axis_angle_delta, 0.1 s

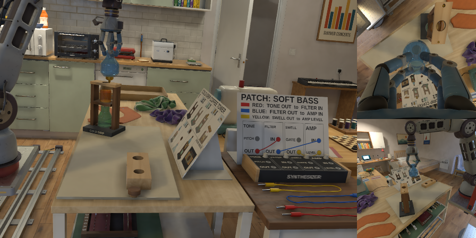R 648 433 397, 0 -1 -100, 51 86 -1, 13, tips 19 -15 145, 18 15 145, -18 15 145, -18 -15 145. Base. Camera 663 -1099 547, 19 95 -27, 98 -17 8

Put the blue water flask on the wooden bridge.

position: -0.9 5.8 0.2; rotation: 0.95 0.27 0.15 0.3; gripper: 0.0; thumb: 0.0 0.8 -0.3; index: 0.0 -1.2 -0.5; middle: 0.0 -1.3 -0.5; ring: 0.0 1.2 -0.4
